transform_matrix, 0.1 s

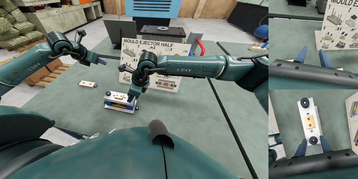R 373 95 972, 0 31 -95, 100 -1 0, 44. L 511 305 1059, 68 -19 -71, -27 -96 0, 42. Base. Head 13 48. Camera 106 17 1337, 65 15 -75, 22 -98 0
right matrix: 0.013 1.000 0.003 0.373 0.951 -0.013 0.308 0.095 0.308 -0.001 -0.951 0.972; gripper: 0.044
left matrix: 0.687 -0.268 0.675 0.511 -0.190 -0.964 -0.189 0.305 0.701 0.002 -0.713 1.059; gripper: 0.042
base: 0.000 0.000 0.000
head: 0.221 0.846

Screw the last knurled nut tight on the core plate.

right matrix: 0.014 1.000 -0.001 0.373 0.986 -0.013 0.169 0.096 0.169 -0.003 -0.986 0.973
